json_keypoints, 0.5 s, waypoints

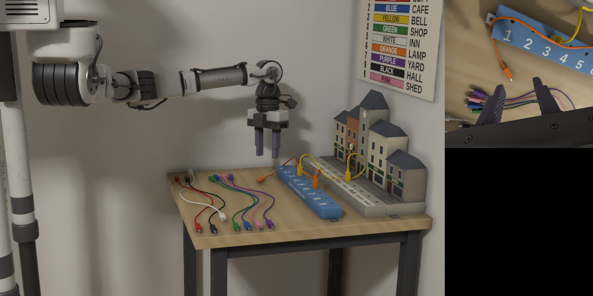R 745 366 91, -1 -7 -100, 58 -81 5, 45. Base. Camera 318 -1146 517, 19 95 -25, 98 -19 0
{"arm": {"points": [746.1, 375.2, 210.6, 726.3, 392.7, 89.2, 764.0, 340.2, 92.7]}, "base": [0.0, 0.0, 0.000]}

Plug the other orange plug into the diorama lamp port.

{"arm": {"points": [757.9, 408.6, 169.7, 719.3, 416.4, 51.8, 763.1, 368.8, 52.1]}, "base": [-0.3, -0.3, 0.000]}
